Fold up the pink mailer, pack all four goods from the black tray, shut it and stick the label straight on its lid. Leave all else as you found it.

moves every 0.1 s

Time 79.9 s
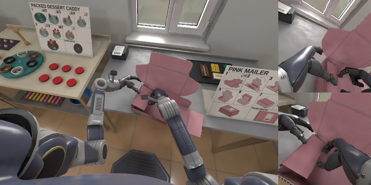C557 R519651335470593518530491595037t519518625i523570625m506570625r490541566l478539559e557634234 L501646356589542482489482402096t523515621i524394624m506394625r490459566l479461559e455633263 E510557

Rt496504500 Lt494499502
Rt496505499 L500500500t495497502
Lt497498501
R500499499i501501500 Lt496499500
R498499498500502500500 L500500500499503500500t497500500
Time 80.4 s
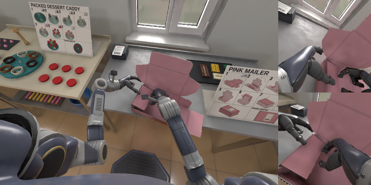C557 R519651335470594518531491595031t515524624i524570625m506570625r490541566l478539559e557634233 L501646356589542481488481402096t516512623i524394624m506394625r490459566l479461559e456633262 E510557

R495500497500505500500 L500500502498509501500
R493500496500507500500 L499501503497513501500
R492499495500508500500 L498502503497515501500
R493499495500508500500 L498503502498516500500
R493500495500508500500 L498504502500516500500
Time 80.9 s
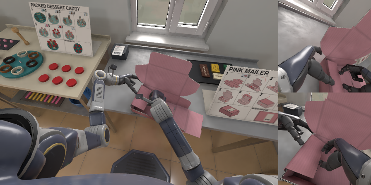C557 R516651333473594523544491589031t515524624i524570625m506570625r490541566l478539559e558634234 L500647356580541457463477410096t515512623i524394624m506394625r490459566l479461559e457630277 E510557

R492500496500507500500i499500500 L498506500502514499500
R491502498500506500500 L499509498505512498500
R490504500500504500500t500499501 L501512495508510496500
R489506502t501499501i500499500 L504513492510507495500
R488509503 L505513490509504495500
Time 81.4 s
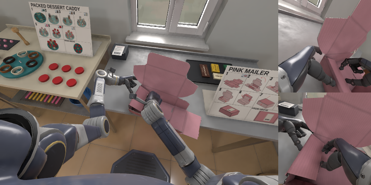C557 R511653333475594525551491585032t510523624i523570625m506570625r490541566l478539559e558634239 L500653355573542447445491417096t516516622i524394624m506394625r490459566l479461559e456626285 E510557

R489513503t506500501 L505508492505500497500t497496501
R488517503t508501500 L504504495502498499500t499494502
R485522504t510502500 L505504496501497500500
R481525504t512503500i502503502e502499514 L505506496500496500500t501492503
R481523503t513502500e502499515 L506507495500495499500t503489504
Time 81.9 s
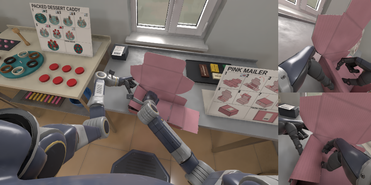C557 R509656338476592529552487584030t507523624i523567623m506570625r490541566l478539559e558634244 L499653356575543449446495416096t510521619i524394624m506394625r490459566l479461559e455627286 E510557

R480523502t516502500i502505503 L507508494501495499500t506485505
R478523502t517502501 L508509493501495499500t507483506
R476523503t520501501i502507504 L509509493500494499500t509480507
R473523504t522501501i503508504 L511510493500493498500t510480507
R499502503500500500500t525500501i503508505 L499502503500500500500t511478507
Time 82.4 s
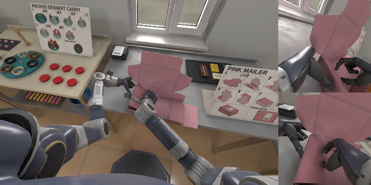C557 R507655339477592530553486584027t505527623i523568624m506570625r490541566l478539559e557633248 L497652356576542450447495415096t509519620i524394624m506394625r490459566l479461559e455628284 E510557

R500502502t527499501i504509505 Lt513476508
Rt523498500 Lt512481505
Rt518498499i501502500 Lt512487504
R493499498499499501500 Lt512488503
Rt518497499i500502499 Lt512489503
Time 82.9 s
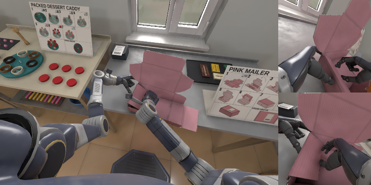C557 R509656338479593530554485583031t515526624i526574627m506570625r490541566l478539559e558633244 L496652356574543449445495416096t512511623i524394624m506394625r490459566l479461559e455626285 E510557

Rt518496500i499500499 Lt513489503
R495499501499498502500i499499499
R501496499497495503500t518495500i498498499 Lt513488503
R505492496495491504500t518491500i499503499m500504500 L507502494t513489503
R504488495495491504500t518482499i499513499m500513500 L505503494t512489503
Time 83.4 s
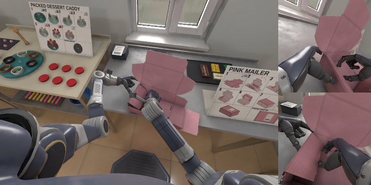C557 R511654336473594522546492588040t520519625i524574626m506573625r490541566l478539559e559634242 L497652355574543449445495416096t520510624i524394624m506394625r490459566l479461559e455627284 E510557

R501484494496492503500t515476498i499521498m500517500 Lt508491502
R498482493497493502500t513480497i499519498 L503503496500497499500t503492502
R497481493496494503500t510487497i499512498 Lt499494501
R497482492496495503500t505496498 L502502497t497498500
R497483490496495502500t491509502i501493502m500496500 L501502497t496501499
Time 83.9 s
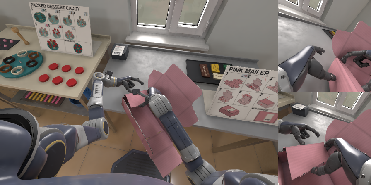C557 R510645332467594512535500594083t530494622i523596623m506588625r490541566l478539559e559633243 L497653354576542450447496415095t523504625i524394624m506394625r490459566l479461559e455627283 E510557

R494488487496496501500t488521503i501486502m500492499r500500498l501500498 Lt496504499
R492493485497497501500t490530501i500482501m500489498r500500497 L500500499500498500500t494505498
R491495484497497501500t495527499i499486500m500491499r500500497l501500497 L499500499t494506499
R491496484497497501500t496492499i500505500m500509501r500500502l500500502 L499500498t495505499
R489500485497498501500t497481500i500509500m500511502r500500502l500500502 L499500498
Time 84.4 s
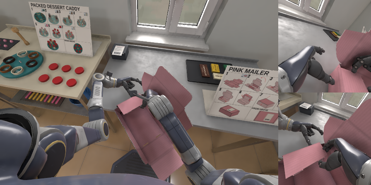C557 R505642324465594505530506595052t516516625i523584625m506583625r490540565l479539558e559633244 L497654354577542451448496415096t515512623i524394624m506394625r490459566l479461559e455628282 E510557

R490503487497498501500t498481500i501511500m500509501r500500502 L499501498
R492510493t500494500r500500501
R493517499 L499500499
R493521500 L499500499
R492524500t500501500i500496501 L499501499501499499500
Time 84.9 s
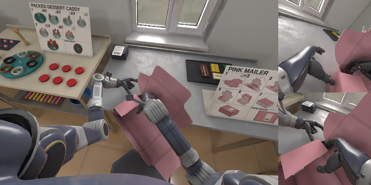C557 R501648322465594503528507596071t515505625i524593625m506588625r490540566l479539559e558634242 L496654354577542452449496414096t514512623i524394624m506394625r490459566l479461559e455628282 E510557

R495518505i500495501 L498501496
R501504509i500497500 L498499493500499500500
R503500509i500498500 L498499491
R504499509 L498500491500499500500
R504499510 L498499492
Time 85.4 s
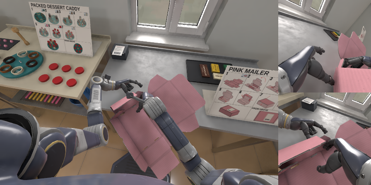C557 R502651327465594502528508596067t515505624i524587626m506588625r490540566l479539559e558633244 L495654350578542454450496413096t514512623i524394624m506394625r490459566l479461559e455630277 E510557

R502501509 L498500492500499500500
R498503506i500501500
R495505502
R495506500 L501499499
R496508500 L501499499500499500500
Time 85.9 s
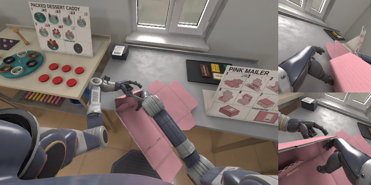C557 R500653330465594502528508596067t515505624i524587626m506588625r490540566l479539559e558633246 L495654349578542454451496413096t512512623i524394624m506394625r490459566l479461559e455630275 E510557

R496508499 Lt502501500
R496507499 Lt504501500
R498505499i500501499 Lt505500500
hold
Lt506499500
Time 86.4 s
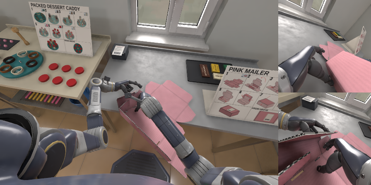C557 R499656330465594502528508596067t515506624i523588625m506588625r490540566l479539559e558633246 L495655349579542455452496413096t513513622i524394624m506394625r490459566l479461559e455631274 E510557

Lt506499501
Lt506499501
Lt506499501
Ri501501501 Lt507499500
R503501500
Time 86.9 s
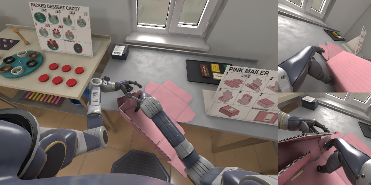C557 R499656330465594503528508596067t515506624i523588625m506588625r490540566l479539559e558633246 L495655349579542455452497413096t514512623i524394624m506394625r490459566l479461559e455631274 E510557

R510503501501500499500t500499500 Lt508499500
R514504502502501497500 Lt505499500
R515503503502501497500
R516503503502500497500
R516504503502501497500 Lt501501500
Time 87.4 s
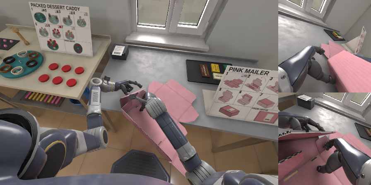C557 R507658332469595506529504595068t515505625i524589626m506588625r490540566l479539559e559634242 L495654349579542455452496413096t519511623i524394624m506394625r490459566l479461559e455631274 E510557

R515504503502501497500 Lt498501500
R514505503502501496500 Lt497501500
R514506504502501496500i500499500
R513507504503501495500
R510507503502501496500
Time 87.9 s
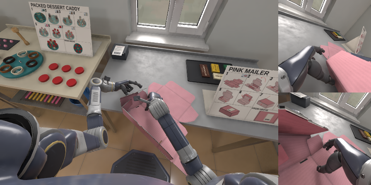C557 R515662334477597510531497595068t515505625i524588626m506588625r490540566l479539559e559634238 L495654349579542455452496412096t516512623i524394624m506394625r490459566l479461559e455631274 E510557

R504507501501501498500
R501507500
R500507499
R501508499 Lt498499500
R500510499t499501500 L500500499
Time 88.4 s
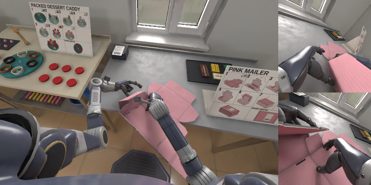C557 R516664335477597511532496595069t516504624i524588626m506588625r490540566l479539559e558634238 L495654349579542455452496412096t514513622i524394624m506394625r490459566l479461559e455631275 E510557

R500510498 L494498504
R500510498t498503500 L482495513t500499501
L474490517t502500501
Rt497504500 L471485514
Rm500501500 L470481509
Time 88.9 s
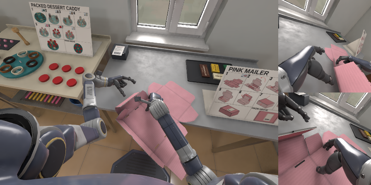C557 R516665336477597511532497595070t516502624i524588626m506588625r490540566l479539559e559634238 L483649355579542455452496412096t515512623i524394624m506394625r490459566l479461559e453628283 E510557

Rt497506501 L471479505
Rt497506501 L472479501501498502500
Rt497507501m500501501 L471479498503495506500
Rt496507500 L471478495505492509500
Rt496508500 L471479494506491510500
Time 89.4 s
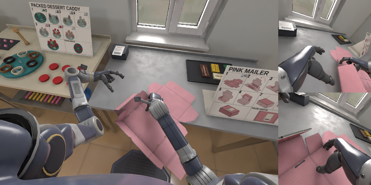C557 R516665336477597511532497595070t516503624i524588626m506588625r490540566l479539559e559634239 L466638355578552465461497408096t515512623i524394624m506394625r490459566l479461559e449627284 E510557

L471480493506490510500
Rt496508500 L471479493506490510500
L478484495504493508500
Rt496509500 L490493498502497504500
Rt495509500
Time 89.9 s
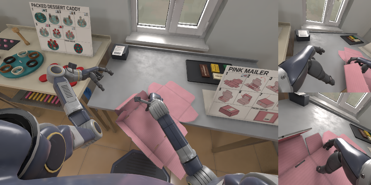C557 R516665336478597511532497595070t516504624i524588626m506589625r490540566l479539559e559634239 L455631354574565480474500404096t515512623i524394624m506394625r490459566l479461559e448629281 E510557

hold
Rt495510500
Rm501500501
Rm501499501
Rt495511500 L502500500
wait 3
Rt494512500
Rm500499501
hold
hold
Rt495512499
Rm500498500
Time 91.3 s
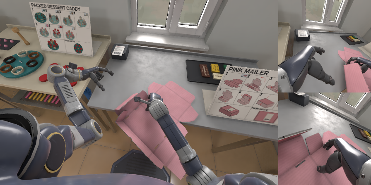C557 R516664336478597511532497595068t515505624i524588626m507589626r490540566l479539559e559634239 L456631354574564479473500404096t515512623i524394624m506394625r490459566l479461559e448629280 E510557

R500509503500498500500
R498509511500496500500
R496509517500495499500
R496509519500495499500t499511500
R496509518501494500500t501511501 L500500501
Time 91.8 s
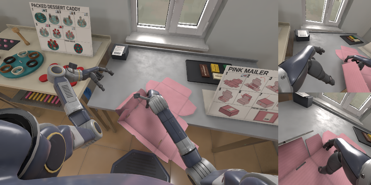C557 R514664342477597509526497597067t510505623i524588626m506587625r490540566l479539559e559633246 L455631354574565480473500404096t515512623i524394624m506394625r490459566l479461559e447629281 E510557

R497509516501492500500t502511501m500501501
R499508514500491500500t503508501
R499508515501490500500t503510501m500503501
R499508516501490500500t504511501m500505501
R499508516501490500500i500501500e507495514
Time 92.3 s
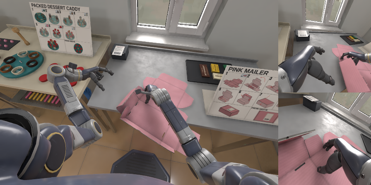C557 R512665350476597505509497600068t513503624i524587626m507584625r490540566l479539559e561631254 L455631354574565479473500404096t515512623i524394624m506394625r490459566l479461559e447629281 E510557

R499508516501491500500t503513500m499506501
R499508515500491500500m499506501
R499508515500490500500t500513500
R499508515501490500500m500506501
R499508511500492500500t497509500m500505501
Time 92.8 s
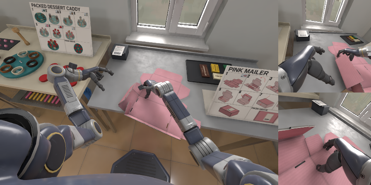C557 R511665359475597501491496599066t518507625i524588626m506588625r490540566l479539559e564628264 L455631354574565479473500404096t515512623i524394624m506394625r490459566l479461559e447629281 E510557

R500508505
Rt495508499
R501508499t495507499
Rt494506499i500500499
R501508499500500500500m500503501
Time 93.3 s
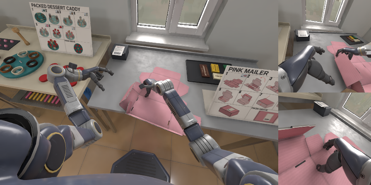C557 R511665360475597500488496599065t518508624i524588625m506589625r490540566l479539559e564627266 L455631354574564479473500404096t515512623i524394624m506394625r490459566l479461559e447629281 E510557

Rt493506500
Rt493505500
Rt492505500i500500501
hold
Rt491504500
R501508502500497500500
R502509510500494500500t490504499m500503500
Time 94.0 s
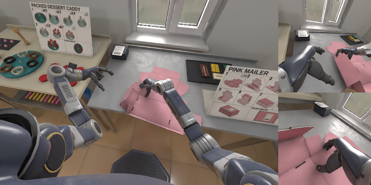C557 R511665361474597500485496599066t517506625i524587626m506588626r490540566l479539559e564626266 L455631354574564479473500404096t515512623i524394624m506394625r490459566l479461559e448629281 E510557

R503509517500492499500t490504499
R503509520500491499500i500501499
R503509520500491500500
R503509520500491500500i500502500
R503508519500491499500t495511500i500501500
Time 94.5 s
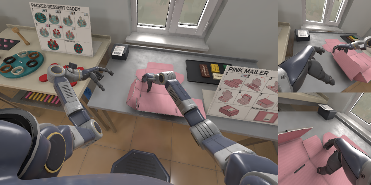C557 R512665373475597495470497595074t512501624i524589625m507590625r490540566l479539559e565619278 L455631354574565479473500404096t515512623i524394624m506394625r490459566l479461559e448629281 E510557

R503508519501491500500m499501501
R502506516501492500500t496513500
R502500508t496514500m499500501
R501494501t497513500
R501489498t500507500
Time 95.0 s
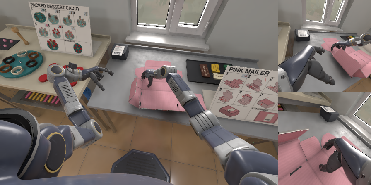C557 R512663377476597493462497592060t509514624i524588625m506590626r490540566l479539559e564613284 L455631353574564479473500404096t515512623i524394624m506394625r490459566l479461559e447629279 E510557

R502479492502502500500t504496501m500499500
R506467482503506497500t505492500m501498499
R510459474503510496500t504492500
R511458472503511495500e511511483
R510459472503511495500t501509500i500491500m500493500
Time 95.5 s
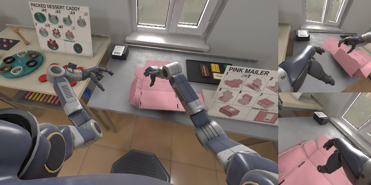C557 R517644367482598503476493597066t514507624i524588625m507588625r490540566l479539559e569619276 L455631353574564479473500404096t515512623i524394624m506394625r490459566l479461559e447629280 E510557

R510460471503513494500t501513500i500487500m500488500
R510460470503515493500t500512500i500487500m500488500
R509460469503515493500t500502500i500499500m500499500
R509463468503515493500t501511498i500495499m500496499r500500498l500500499
R508468466503516493500t500502500i500496500m500495500r500499500l500500501
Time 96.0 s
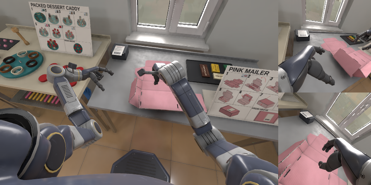C557 R523622350496599513503487599038t515523624i524574625m507576625r490540565l479539559e569622272 L455631353574564479473500404096t515512623i524394624m506394625r490459566l479461559e447629280 E510557

R507476462503514494500t500502500m500496500r500500501l500500501
R506487455503511497500t500500501i500497501m500496501r500500501
R505495460502508499500t500506499i500498499m500497499l500500499e499508485
R503499479500504499500t501520495i499491498m499491497r500500497l500500497
R501500495t500502500i500498500m500498500r500500499l501500500
